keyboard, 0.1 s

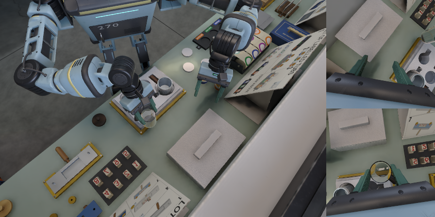R -49 662 294, 32 91 -27, -64 0 -77, 55. L 172 649 369, -15 90 -40, -95 -1 33, 70. Base. Camera 818, 1 90 44, 100 -1 0

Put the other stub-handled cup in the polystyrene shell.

R> a2 w15 q6 x6
